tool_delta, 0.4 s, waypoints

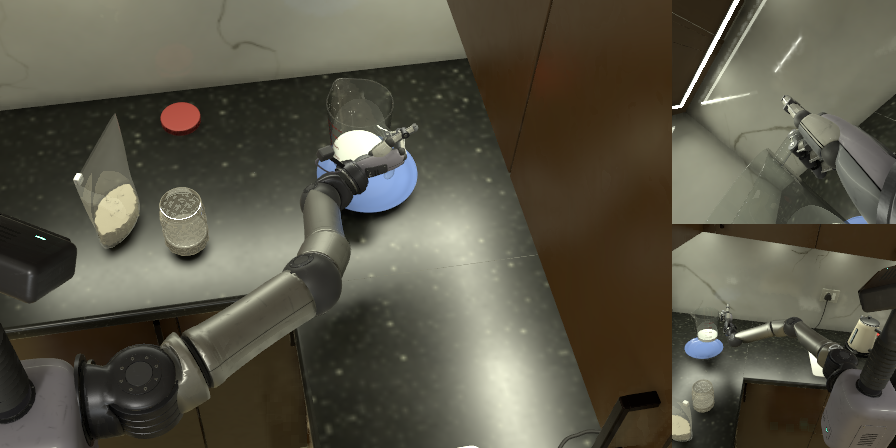R 119 1256 1163, 21 -23 95, 98 -1 -22, 0, tips 56 80 66, 19 36 50, 4 37 46, -10 36 43. Camera 1490, 1 80 60, 100 -1 0

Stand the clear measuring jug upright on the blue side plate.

R493510531498500501500t498501500i500502498m500503498r500501499
